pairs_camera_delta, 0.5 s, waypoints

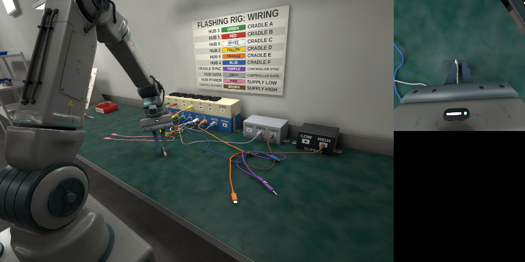R -128 67 762, 18 98 8, -95 20 -23, 13. Base. Camera 382, -9 -91 -40

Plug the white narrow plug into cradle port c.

position x=+13 y=+3 z=+5 grip=+1 | base forward=+0 left=+0 turn_left=+0.0
